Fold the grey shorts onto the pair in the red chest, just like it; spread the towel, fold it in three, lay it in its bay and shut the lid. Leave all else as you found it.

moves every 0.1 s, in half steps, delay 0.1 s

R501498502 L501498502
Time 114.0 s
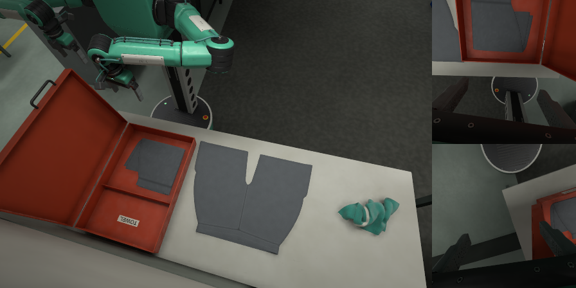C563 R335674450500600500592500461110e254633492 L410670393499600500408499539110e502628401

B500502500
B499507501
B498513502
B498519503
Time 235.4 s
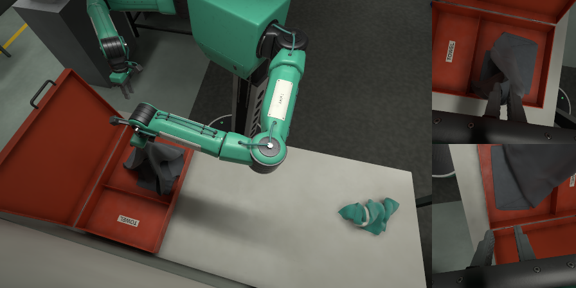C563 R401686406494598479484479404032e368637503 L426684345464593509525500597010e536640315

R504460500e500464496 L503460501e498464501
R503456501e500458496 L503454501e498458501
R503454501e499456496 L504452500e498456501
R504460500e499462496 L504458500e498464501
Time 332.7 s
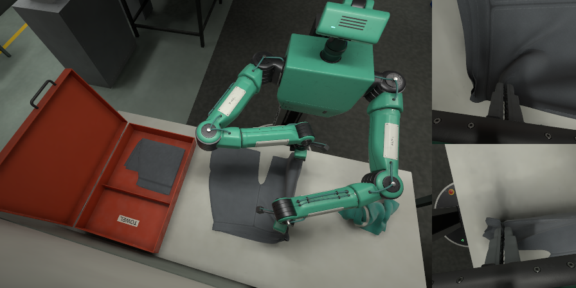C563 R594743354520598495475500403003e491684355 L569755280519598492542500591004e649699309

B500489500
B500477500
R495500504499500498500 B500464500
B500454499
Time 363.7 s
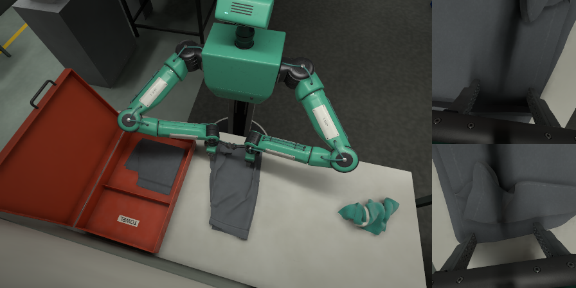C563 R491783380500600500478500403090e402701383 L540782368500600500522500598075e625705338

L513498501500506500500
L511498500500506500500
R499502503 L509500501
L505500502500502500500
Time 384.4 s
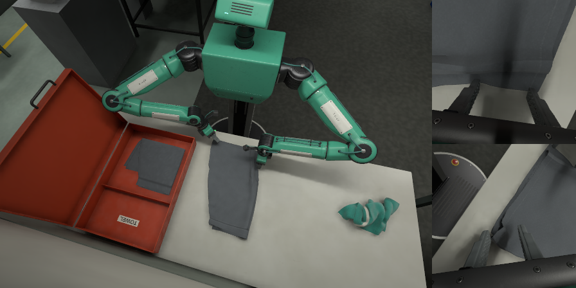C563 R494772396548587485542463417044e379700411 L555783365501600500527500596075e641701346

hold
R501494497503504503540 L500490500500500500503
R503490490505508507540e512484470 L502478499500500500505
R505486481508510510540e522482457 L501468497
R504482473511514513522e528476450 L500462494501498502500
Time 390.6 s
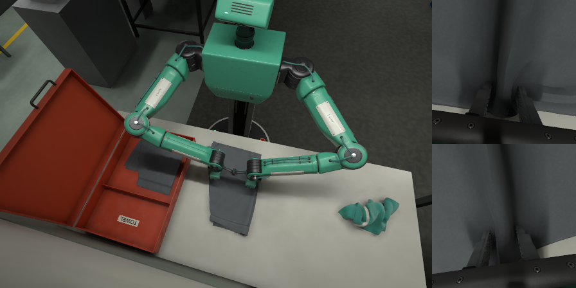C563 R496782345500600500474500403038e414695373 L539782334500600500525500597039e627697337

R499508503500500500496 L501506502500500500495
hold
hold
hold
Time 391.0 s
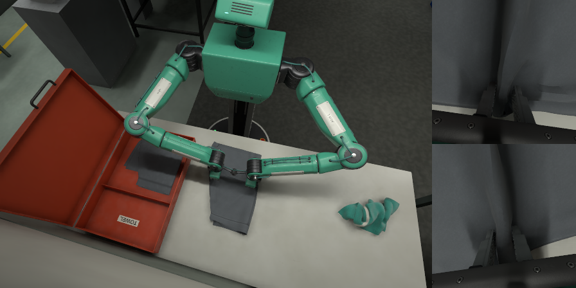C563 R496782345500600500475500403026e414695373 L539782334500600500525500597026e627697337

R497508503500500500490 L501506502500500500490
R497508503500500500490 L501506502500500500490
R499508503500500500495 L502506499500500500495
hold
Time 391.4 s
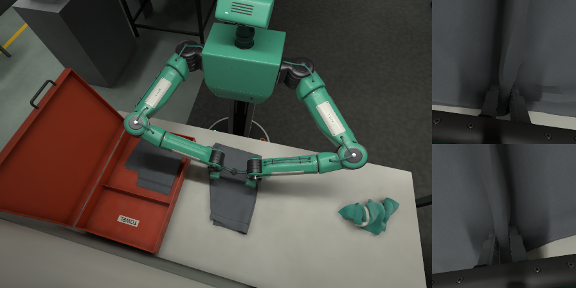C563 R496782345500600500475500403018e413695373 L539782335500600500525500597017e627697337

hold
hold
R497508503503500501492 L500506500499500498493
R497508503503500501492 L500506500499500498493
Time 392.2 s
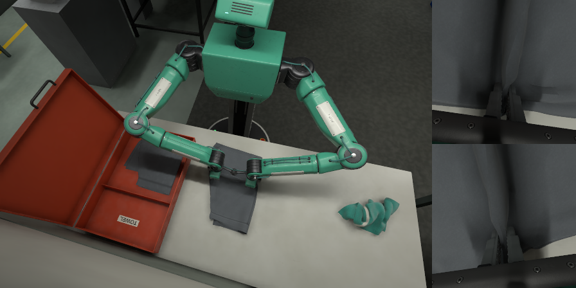C563 R496782345501600500475500403010e413695373 L539782334500600500525500597008e627697337

R496508501501500502495
hold
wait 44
R497502503 L502500499
R496496501 L502494499
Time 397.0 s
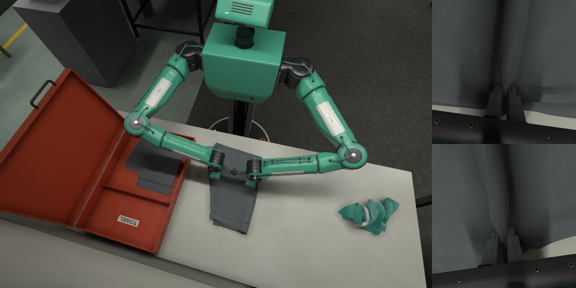C563 R496782346500600500475500403010e414695373 L539782334500600500525499597008e627697337

R498486501 L502484499
R499474503500502500500 L501474502
R498466505 L501464502
R497460503 L501458502
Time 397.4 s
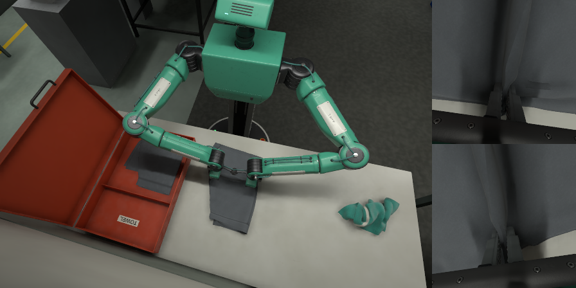C563 R496778345500600500474500403010e413693373 L539778334501600500525499597008e627696337

R498458501 L500458500498500501500
R498458501498500501500 L499458498e504478499
R498458501 L499458498498500501500e504476499
R498458501498500501500 L500458500496500501500e502476499
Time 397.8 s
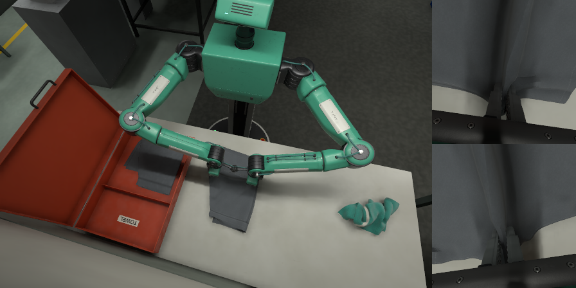C563 R496768345500600499474499403010e411687374 L539768334500600499525501597008e629690337

R500460500496500501500 L500458500
R499460498496500501500 L499458498496500500500
R497458497496500501500e499468498 L499460498
R497458499e497472499 L499460498498500501500
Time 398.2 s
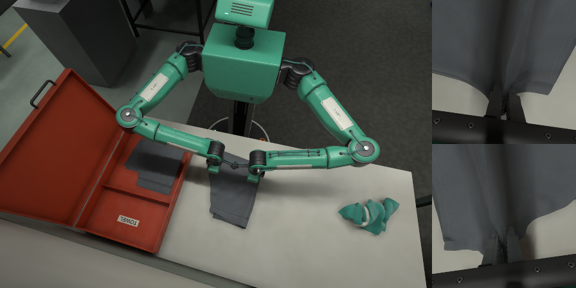C563 R496760345499600497474497403010e410683374 L539760333499600497525503597008e630686337

R497458499496500501500e496476501 L499458498496500501500e503486501
R497458499 L499458498e500480500
R497464499498500501500 L499464498497500499500
R497470497498500501500 L499470498496500500500
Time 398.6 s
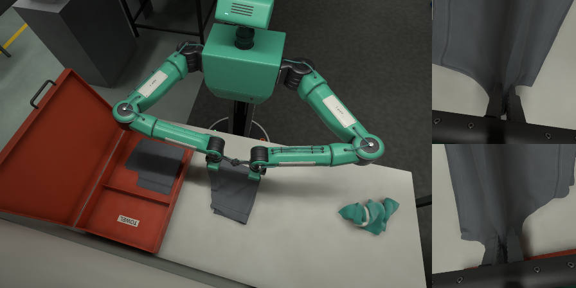C563 R495750344499600495474494404010e410676374 L539750332498600495525506597008e631681338

R497478499498500501500 L500478500
R498484501 L500484500
L500490500
R499496503
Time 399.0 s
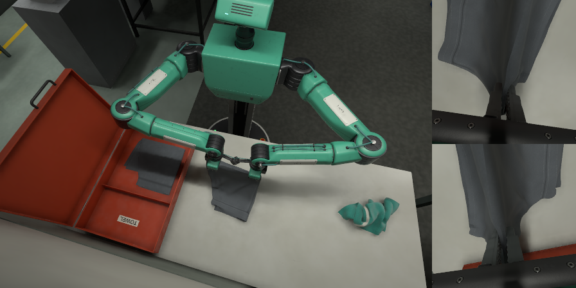C563 R495747343498600494474494404010e409674375 L539747332498600494525507596008e632679338

hold
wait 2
R498490501498500501500 L499490503
R497478499 L498480501498500501500
R497466499496500501500 L499468498496500501500
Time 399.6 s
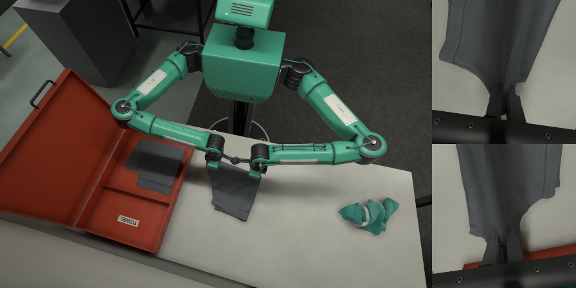C563 R495747343498600493474493404010e409674375 L539746332498600494525507597008e632679338

R499458496496498501500 L499458496496500500500
R498448494496498501500 L498446494496500500500
R497440493494500502500 L497440493496500500500
R497436493494500502500 L497436493494498500500e501464502
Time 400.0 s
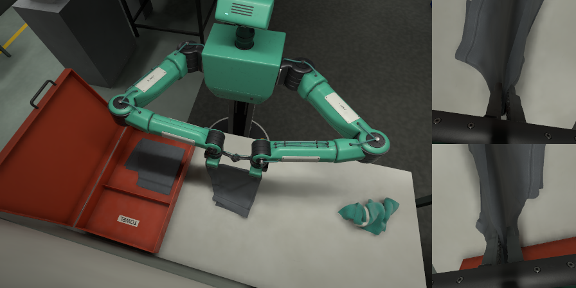C563 R495738342498600491475490404010e409669376 L538737330497600491525510596008e632675338

R497436493494500502500 L497436493494498500500
R497434493494500502500 L497436493494500502500
R498436494494500502500 L495436493494500502500
R497436493494500502500e501464508 L497436493494500500500
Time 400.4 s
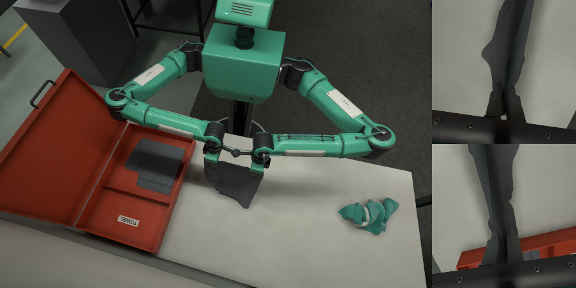C563 R495724340496599487475486404010e409661377 L538724328496599487525514596008e632668339

R497434493496500501500e502460510 L497436493
R497432493494500502500 L497436493496500500500
R497436493494500502500 L495436493494500500500
R496446495496500501500 L496444495494500500500
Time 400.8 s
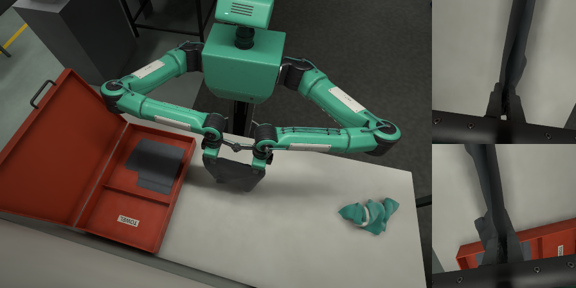C563 R494710338495598483475482405010e410652379 L537710326496599483525517595008e632662340

R497454497496500501500 L496454495
R499464496496500500500 L499466496496500501500e497482503
R499474498 L500476500
L501486502
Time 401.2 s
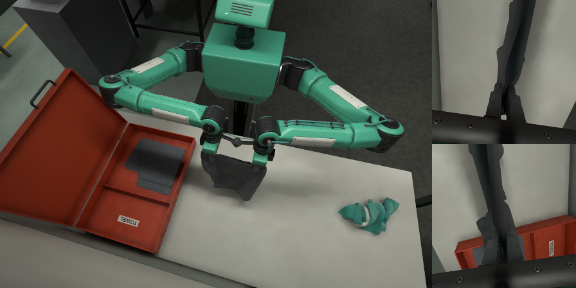C563 R494699336495598480475479405010e410647381 L537699325495598480525521595008e632656341

hold
R499498503
hold
hold
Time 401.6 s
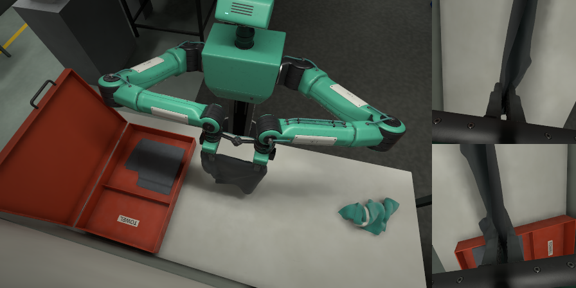C563 R494698336495598480475479405010e410647381 L537698325495598480525521595008e632656341

hold
hold
R498496505
hold
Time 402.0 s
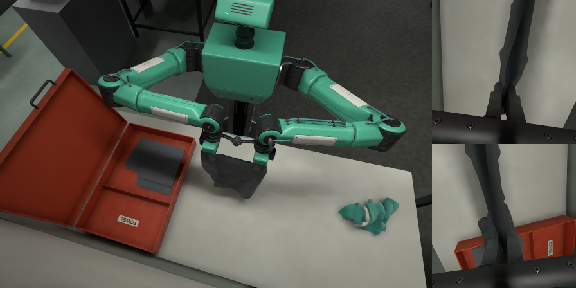C563 R494698336495598480475479405010e410647381 L537698325495598480525521595008e632656341

hold
R499498503
hold
B500500499
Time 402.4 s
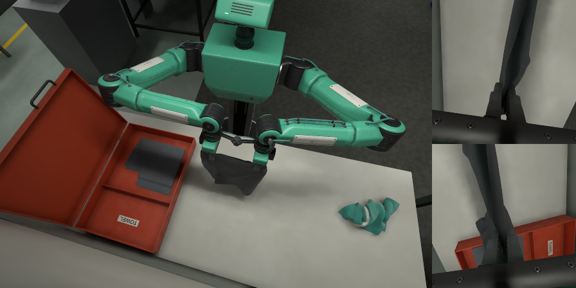C563 R494698336495598480475479405010e410647381 L537698325495598480525521595008e632656341

B500499492
B499498478
B498497462
B497496449
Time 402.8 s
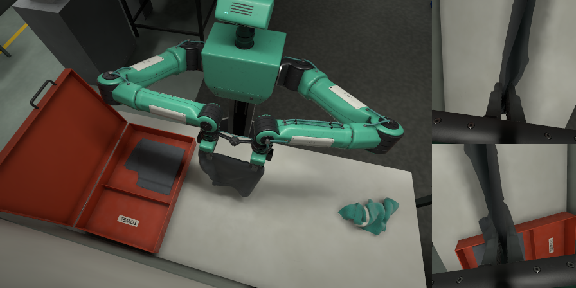C563 R490698337494598480472479406010e407647385 L533698324494598480527521594008e627656338

B496495440
B496494433
B496494431
B496495434
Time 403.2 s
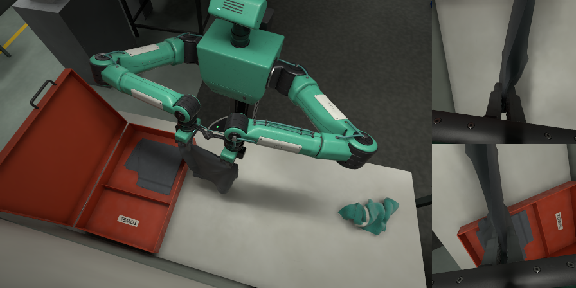C563 R463698351490598481454479414009e391647418 L503698330490598482546521586008e595656321

B496495440
B497496449
B498497462
R503498501501500502500 B499498478
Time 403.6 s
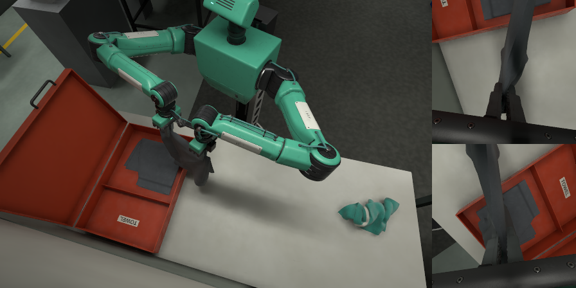C563 R444698366487598483440479423009e385647442 L479698338487598483560521577008e571656315

hold
hold
hold
hold
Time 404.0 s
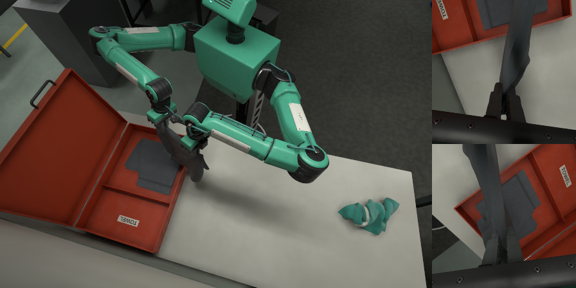C563 R442698368486598484438479424009e385647444 L476698339487598484562521576008e569656314

hold
hold
hold
R489498498500498500500 L490498502500498500500
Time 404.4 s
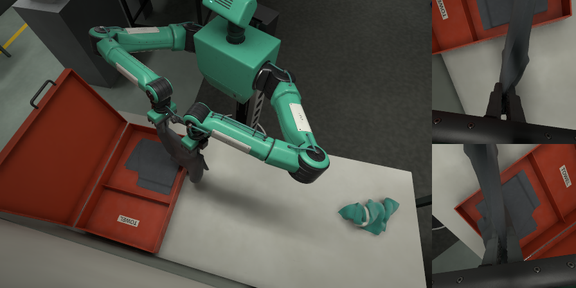C563 R442698368486598484438479424009e385647444 L476698340487598484562521576008e569656314

R472498494500496500500 L477498501500496500500
R453498490500492500500 L461498500499492498500
R441498487499490498500 L451496500497490499500
R429498483499488498500 L439496498497488499500
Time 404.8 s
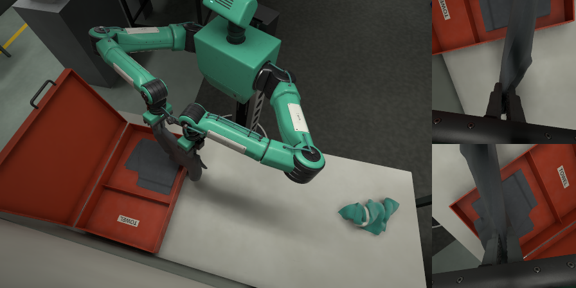C563 R435698366487598484441479422009e382650447 L470698339488598483558520579008e561655315

R421498479497486499500 L432498496499486498500
R420498477497484499500 L432498496499486498500
R422498477499484498500 L436498495497484499500
R430496474500486500500 L441498493498484501500e437492516
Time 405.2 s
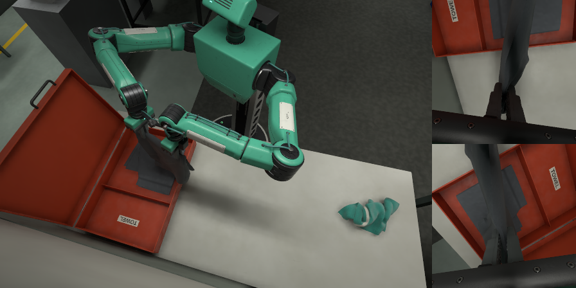C563 R420698361491598482449480417009e379653452 L457698338491598482551520583008e549654316

R434498474498486501500 L445498491498486501500e442494516
R443498475497484499500 L450496492497486499500e445496517
R447498474497484499500 L453498490497484499500e446500517
R449500475498488501500 L457500489498488501500e456502515
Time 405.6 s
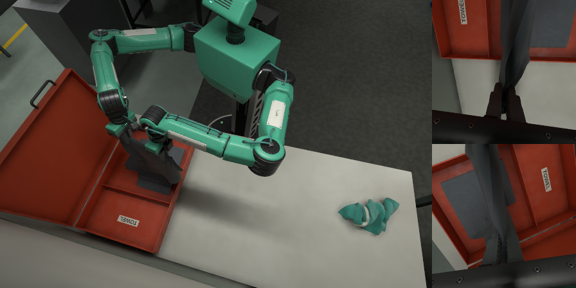C563 R404698355494598480459480411009e377657453 L444698336494598480542520589008e536653320

R453502473501492502500 L460502490501492502500e462504513
R458506474501494502500 L463506489501492502500
R458510474499494503500 L465512488499492503500
R458516476499492503500 L465518488499494503500
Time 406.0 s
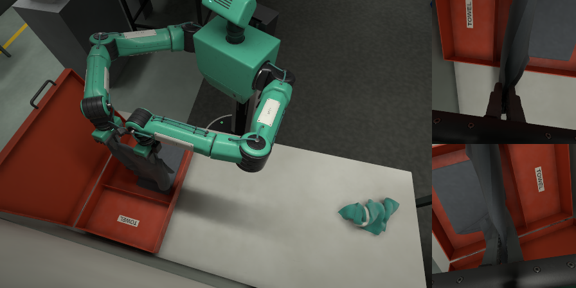C563 R393699349496598480465480408010e378659450 L434699333496598480534520592008e527653323

R463520476499492503500 L467518487499494503500
R466522474500494504500 L471522486499492503500
R471522475501494504500 L475524486501492502500
R479520478501494502500 L480520488501494502500
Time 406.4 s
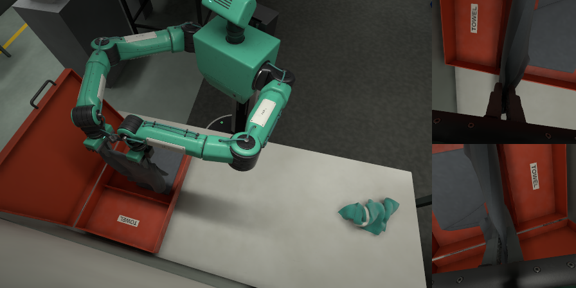C563 R384704343495598480471479407010e379662447 L427704330496598480529521593008e521656325

R485518482499494503500 L486516492499496503500
R489510487 L493512494
R494506491500498500500 L496508495501498502500
R499502496500498500500
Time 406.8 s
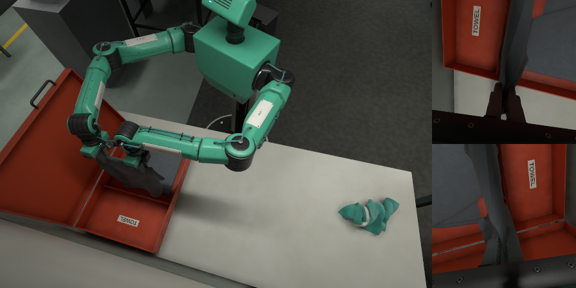C563 R379709338495598480475479405010e381665442 L423709327495598480526521594008e518660325

hold
hold
hold
L503498501
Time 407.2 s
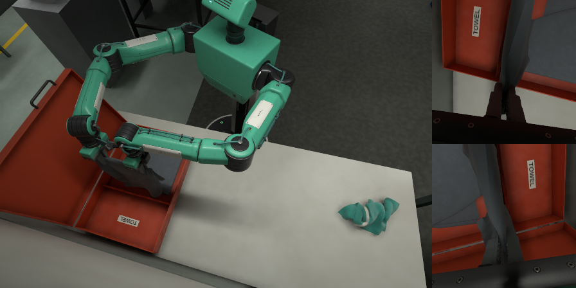C563 R379710338495598480476479405010e381665442 L422709327495598480525520595008e518660325

hold
R504496500 L504498500
hold
hold
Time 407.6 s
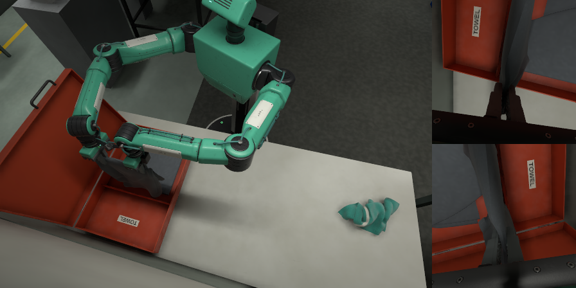C563 R379710338495598480476479405010e381665442 L422710327495598480525520595008e518660325

hold
hold
hold
hold
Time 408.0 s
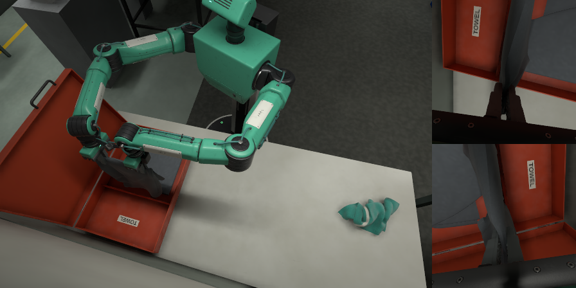C563 R379709338495598480476479405010e381665442 L423710327495598480525520595008e518660325

R501502497 L503500497498498501500
R499506492498500501500 L501506491
R497510488 L499512486498500501500
R496514484498500501500 L496514484
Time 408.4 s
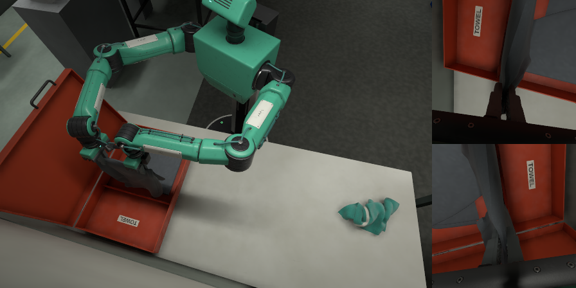C563 R379710337495598479476479405010e381665441 L422710325495598479524521595008e518660325

R498518484496500501500 L496518484496500501500e491506504
R499522486 L498522484
R499524492496500501500 L498524490496500501500
R501526497494500502500 L500526496496500501500
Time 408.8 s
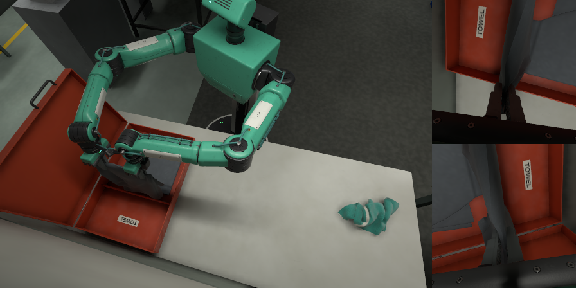C563 R378715333495597478475477406010e382668439 L421715322494597478524523594008e517662325

R502526506 L502526506496500501500
R504526511496500501500 L507526512496500501500
R507526517e493510509 L508526516496500501500
R508526520496500501500 L507526519496500501500
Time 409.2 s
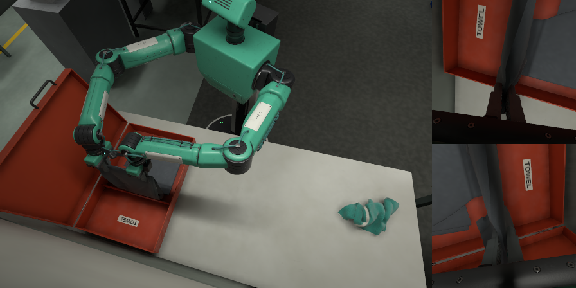C563 R378722333493596475476474407010e380671442 L421722322493597475524526593008e518666324

R508524520 L507524519
R506526521498500501500 L508524520498500501500
R506524521498500501500 L508524520496500501500
R508522520498500501500 L508524520e496506501
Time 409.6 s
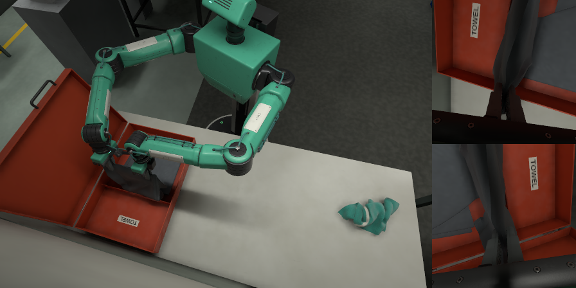C563 R379729338493596473476472407010e377674447 L422728326493596473524528593008e518668324

R509522522496500501500 L509522522498500501500
R509522524 L509520524
R508520527498500501500 L509520524498500501500
R509516524497500499500 L509520524496500501500
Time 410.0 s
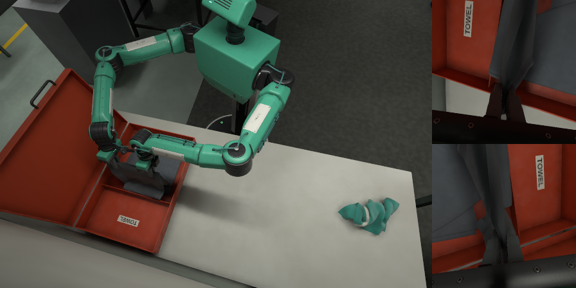C563 R380734343492595471476470408010e375676452 L423734331492595471524530592008e517669324

R509516524497500499500 L510518526
R508516527498500501500 L508514527497500499500
R509514529496500501500 L509514529496500500500
R512514530 L511514528
